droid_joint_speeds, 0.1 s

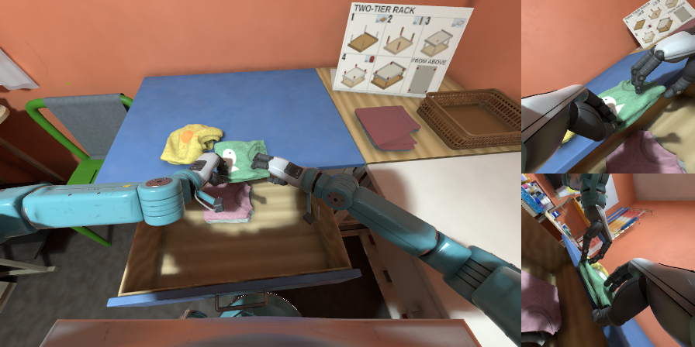R joints 36 35 -52 108 53 -15 -22, 507 -8 795, 45 51 -74, 31 68 66, 49, tips 15 15 125, 21 79 125, 4 79 125. L joints 69 48 -89 132 4 -72 95, 484 107 808, 27 -23 -94, -96 4 -28, 1, tips 16 -41 123, 21 -56 125, 4 -57 125. Torso joints 212. Base. Head 0 55. Camera 181 0 1254, 57 0 -82, 0 -100 0

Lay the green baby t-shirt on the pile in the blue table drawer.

[0.03, 0.00, -0.10, -0.09, 0.05, 0.11, -0.05, 0.49, 0.000, 0.000, 0.000, 0.000, 0.000, 0.000, 0.000, 0.000, 0.000, 0.00, 0.00, 0.00, 0.00, 0.00, 0.00, 0.00, 1.00, 0.000, 0.000, 0.000, 0.000, 0.000, 0.000, 0.000, 0.000, 0.000, 0.000, 0.000, 0.000, 0.00, 0.00, 0.00]
